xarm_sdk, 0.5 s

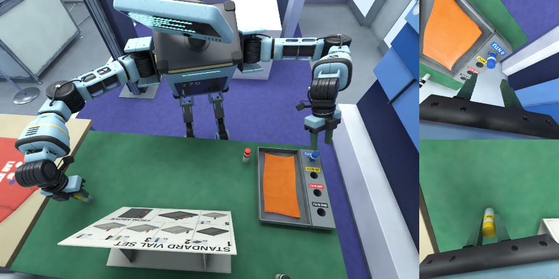R 582 -524 58, 0 0 -100, -1 100 0, 24. L 563 393 148, 46 12 -88, -26 97 0, 52. Base. Camera 880 -40 760, -55 4 -83, 14 99 -4
right.set_servo_cartesian([581.6, -524.4, 58.3, 179.9, -0.1, -179.5])
right.set_gripper_position(183)
left.set_servo_cartesian([563.0, 392.8, 148.4, -179.7, 28.6, -164.8])
left.set_gripper_position(399)
base.move(0.0, 0.0, 0.0)

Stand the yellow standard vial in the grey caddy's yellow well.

right.set_servo_cartesian([581.5, -520.8, 85.4, 179.9, -0.1, -179.5])
right.set_gripper_position(131)
base.move(0.2, -0.1, 0.0)
